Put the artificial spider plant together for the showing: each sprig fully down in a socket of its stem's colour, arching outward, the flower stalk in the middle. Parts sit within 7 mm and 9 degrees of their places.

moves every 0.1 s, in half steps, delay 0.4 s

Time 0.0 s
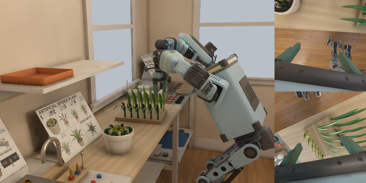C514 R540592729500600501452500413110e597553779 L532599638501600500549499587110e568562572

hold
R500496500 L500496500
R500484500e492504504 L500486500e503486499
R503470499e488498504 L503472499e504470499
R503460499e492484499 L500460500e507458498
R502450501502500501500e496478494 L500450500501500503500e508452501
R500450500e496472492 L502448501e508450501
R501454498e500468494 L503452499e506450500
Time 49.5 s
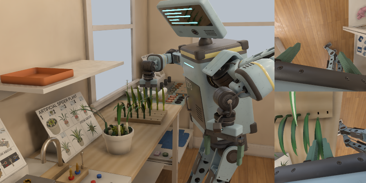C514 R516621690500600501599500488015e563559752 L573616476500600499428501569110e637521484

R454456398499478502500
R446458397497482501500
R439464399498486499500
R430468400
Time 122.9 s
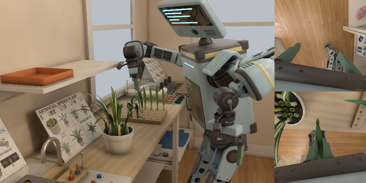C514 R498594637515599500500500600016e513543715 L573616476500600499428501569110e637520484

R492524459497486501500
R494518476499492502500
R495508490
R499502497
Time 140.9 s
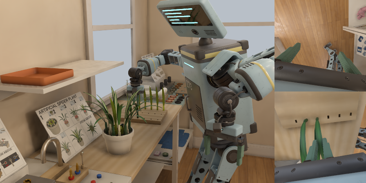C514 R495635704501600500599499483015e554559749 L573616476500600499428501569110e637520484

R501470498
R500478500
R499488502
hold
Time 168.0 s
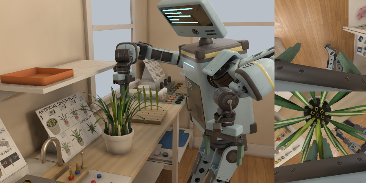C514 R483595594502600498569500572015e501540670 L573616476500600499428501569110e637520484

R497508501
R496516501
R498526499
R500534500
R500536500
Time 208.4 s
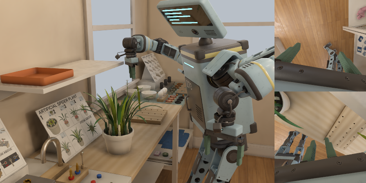C514 R492585684505600502466500594026e539541740 L573616476500600499428500569110e637520484

R511522593501572503500
R512528607502582501500
R510534614502588501500
R509538616504590501500
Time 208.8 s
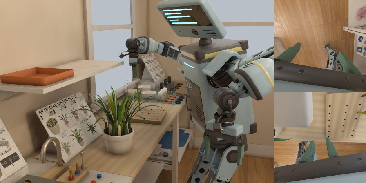C514 R495588702504600499514500599031e553548748 L573616476500600499428500569110e637520484

R507540615504592501500
R504540612502588501500
R504540606501580498500
R503536591501570498500
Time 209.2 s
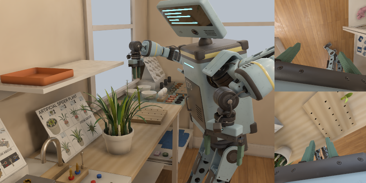C514 R497594724502600498569500573031e566557753 L573616476500600499428500569110e637520484

R502532571502556501500
R501526549502540501500
R500520530502524501500
R498512516502512501500
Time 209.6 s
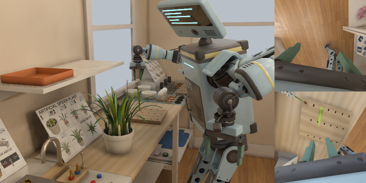C514 R498602749501600498599500514031e574561754 L573616476500600499428500569110e637520484

Re499506497
Le503506497
hold
hold
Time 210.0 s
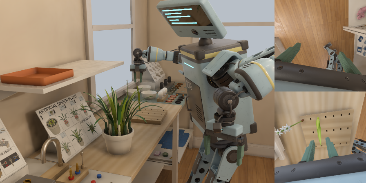C514 R499608761500600499598500481031e575561754 L573616476500600499428500569110e637520484

R498518499e499506497
R497530501e501508498
R499546502e503506499
R498556499e501504498
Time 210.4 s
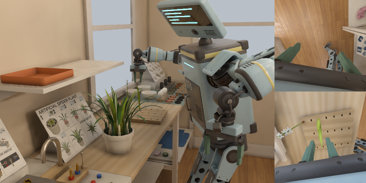C514 R498609762499600499598500480031e575561754 L573616476500600499428500569110e638520484

R498560499
R498554499
R500542500
R502530501
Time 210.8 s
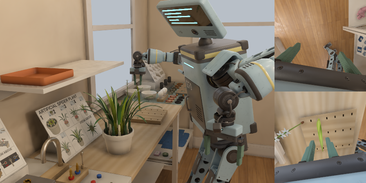C514 R498615762500600499598500480031e575563754 L573616476500600499428500569110e637520484

R502518501
R500508500
hold
hold
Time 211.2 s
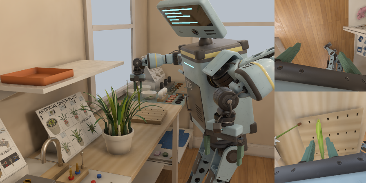C514 R498627762500600499598500480031e574563754 L573616476500600499428501569110e637520484

R500500500500502500492
hold
hold
R500500500500500500492
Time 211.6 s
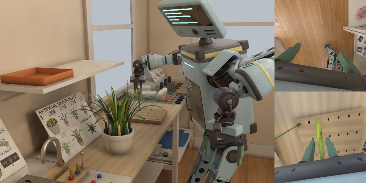C514 R498629762500600499598500480031e574563754 L573616476500600499428501569110e637520484

hold
R500500500500500500493
hold
hold
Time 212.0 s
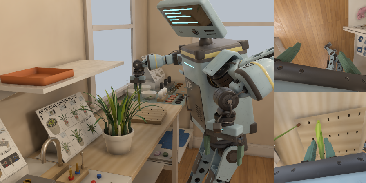C514 R498629762500600499598500479023e574563754 L573616476500600499428501569110e637520484

hold
R500492500
R500484500
R500474500
R500468500
R500470500
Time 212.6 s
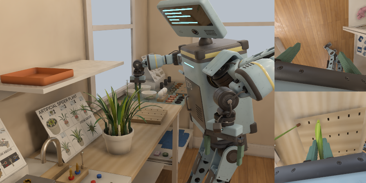C514 R498629762500600499598500479015e574563754 L573616476500600499428501569110e637520484

R500478500
R501488498
hold
R500500500
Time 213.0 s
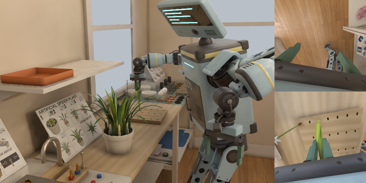C514 R498625762500600499598500479015e575563754 L573616476500600499428501569110e637520484

hold
R500498500500498500500
R500492494500496500500
R501484485500492500500
